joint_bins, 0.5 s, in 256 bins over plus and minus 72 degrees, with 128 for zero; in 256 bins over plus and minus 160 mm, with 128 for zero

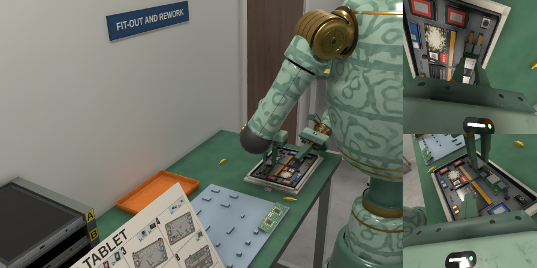R joints 30 4 -60 53 -102 67 -118, 329 104 33, -27 83 -49, 95 31 0, 0. L joints 10 30 -35 103 64 -112 24, 335 221 42, 1 1 -100, 76 65 1, 23. Torso joints 480. Base. Camera -778 769 717, 88 -23 -41, -28 -96 -5

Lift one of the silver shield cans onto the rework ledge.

128 128 128 128 128 128 128 0 129 128 129 127 129 128 127 49 128 128 128 128
